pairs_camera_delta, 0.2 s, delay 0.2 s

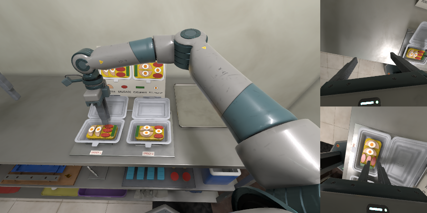R -247 55 576, -1 80 60, -11 -60 79, 26. L -595 -23 446, 0 72 69, 95 -22 24, 128. Base. Head -19 44. Camera 1347, 0 -72 -69

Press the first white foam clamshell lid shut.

R: position x=+9 y=-55 z=+18 rotation rx=+6.2 ry=-17.5 rz=-9.7 | L: position x=+0 y=+0 z=+0 rotation rx=+0.0 ry=-0.1 rz=+0.1 | base forward=+0 left=+0 turn_left=+0.0
